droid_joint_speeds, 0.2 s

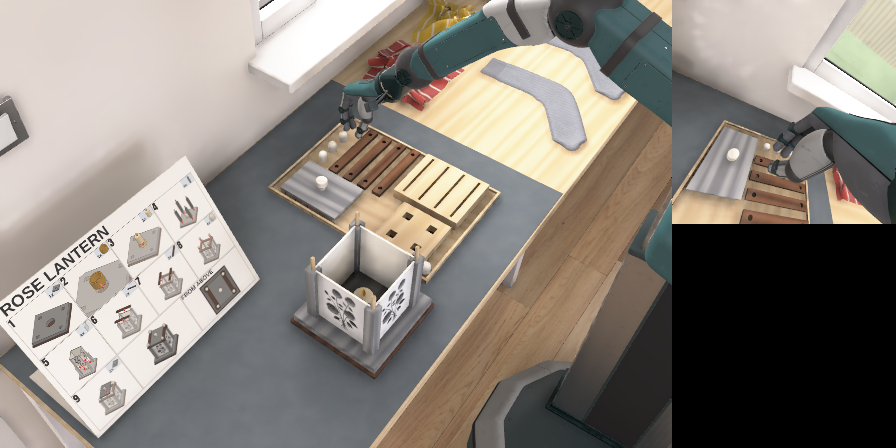R joints 96 63 74 5 16, 8 -707 180, 16 -5 -98, -33 -94 -1, 15, tips 15 32 125, 24 62 126, 7 61 125. Torso joints 780. Base. Camera 916 -101 1197, -52 -37 -77, -58 82 -1

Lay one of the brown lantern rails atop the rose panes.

[0.01, 0.17, -0.11, -0.06, -0.01, 0.85, 0.000, 0.000, 0.000, 0.000, 0.000, 0.000, 0.000, 0.000, 0.000, 0.000, 0.000, 0.000, 0.00]
